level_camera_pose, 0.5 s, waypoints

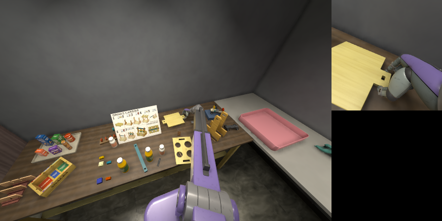R 196 868 856, -33 94 -11, -30 0 95, 20, tips 17 18 122, 19 73 123, 7 33 70, -8 28 65, -17 31 57. Base. Camera 897, 0 67 74, 100 0 0
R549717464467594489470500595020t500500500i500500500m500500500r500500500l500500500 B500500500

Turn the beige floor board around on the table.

R555717459466594498496500600005t504533489i501465489r500500499l501500501
